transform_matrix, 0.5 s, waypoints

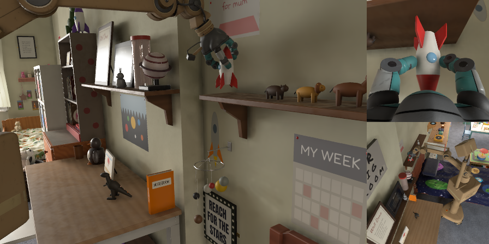R 734 526 1410, 48 36 -80, -20 93 30, 47, tips 0 -34 119, 30 17 119, -29 17 119. Camera 838 -496 1391, -25 95 -18, 97 24 -4
matrix: -0.855 -0.199 0.478 0.734 -0.018 0.934 0.357 0.526 -0.518 0.297 -0.802 1.410; gripper: 0.047; thumb: 0.000 -0.034 0.119; index: 0.030 0.017 0.119; middle: -0.029 0.017 0.119

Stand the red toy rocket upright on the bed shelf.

matrix: -0.853 -0.201 0.482 0.743 -0.015 0.933 0.361 0.533 -0.522 0.300 -0.798 1.409; gripper: 0.032; thumb: 0.000 -0.026 0.116; index: 0.021 0.009 0.113; middle: -0.023 0.012 0.116
